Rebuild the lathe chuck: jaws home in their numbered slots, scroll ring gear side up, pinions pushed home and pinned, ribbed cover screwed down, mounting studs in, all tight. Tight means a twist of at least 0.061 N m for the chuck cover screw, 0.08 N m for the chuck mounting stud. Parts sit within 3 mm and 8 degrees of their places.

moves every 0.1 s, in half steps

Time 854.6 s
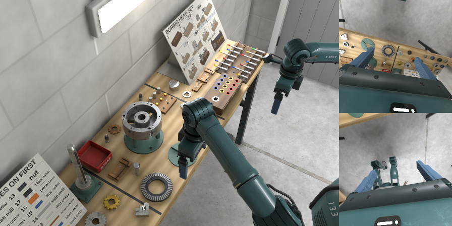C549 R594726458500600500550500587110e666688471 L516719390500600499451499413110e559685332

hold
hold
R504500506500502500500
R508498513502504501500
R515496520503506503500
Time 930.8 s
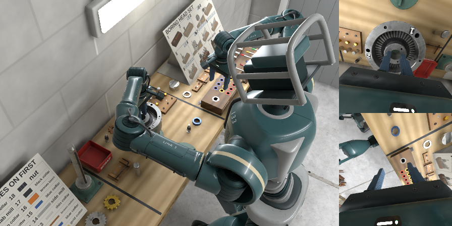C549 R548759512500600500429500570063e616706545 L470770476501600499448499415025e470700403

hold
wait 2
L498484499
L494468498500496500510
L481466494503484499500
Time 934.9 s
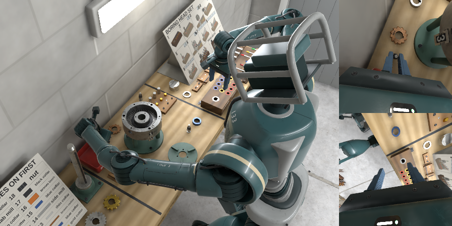C549 R547758511500600499425500567059e614705546 L432798472518587546593500464015e467727391

R456492454494440506500 L503438497501498498500
R442490439492420510500 L510426495500494494500
R431488429491406514500 L518408491502488488500
R428488425492398516500e406488496 L528394486502482482500
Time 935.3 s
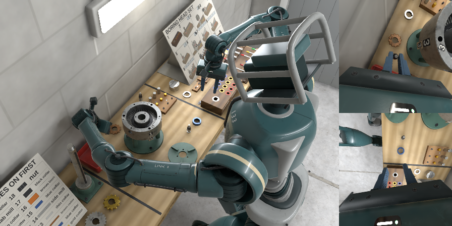C549 R537757501496600493403498525040e599704547 L433785471519586547595497468015e464718383

R429486423493398521500e412492492 L536390480501476477500
R427486423494398523500e410496485 L543392479501470471500
R427488423497400527500 L556410470503462461500
R426488425499400529500 L571430463502454450500
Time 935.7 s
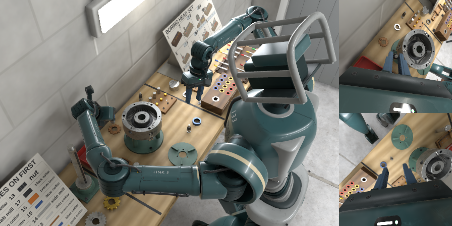C549 R519754482490598482421481442040e578703544 L443760466525580554597475492015e462707369

R426486425498402531500 L586456457498446436500e513480411
R428486425499402534500e422510468 L596478452497442427500e520494408
R426486425503402537500e426502463 L601494449492442422500
R428486425504406539500 L597502450492446422500
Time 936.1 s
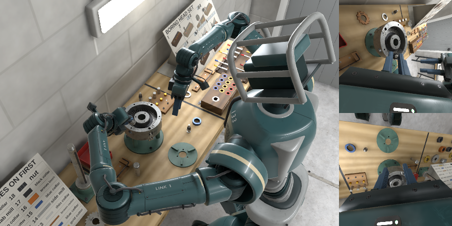C549 R502751465484595472487470406040e561704537 L463753455537566566567432530015e466706349

R436490432504416537500 L587512455491454427500
R444490446504430533500 L571510463491464438500
R460494461503450524500 L553510473492476455500
R473496474503468518500 L535508484495486471500
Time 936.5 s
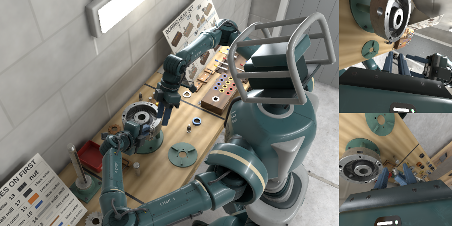C549 R491749454480592465540475412040e550707530 L478755447543553573523415548015e471709335

R487498489501484509500 L517506493497494484500
L505502497
R500500500
hold
R500502500
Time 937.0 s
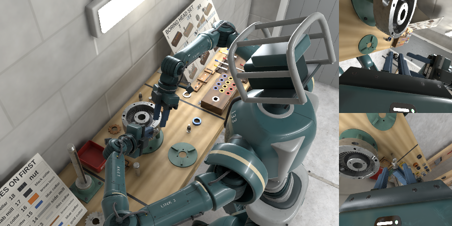C549 R489749451479591464551478417040e548707529 L482755446545550574513415550015e472710334

R497514497499502502500
R492526493499504502500
R489532490
R489534488500502500500
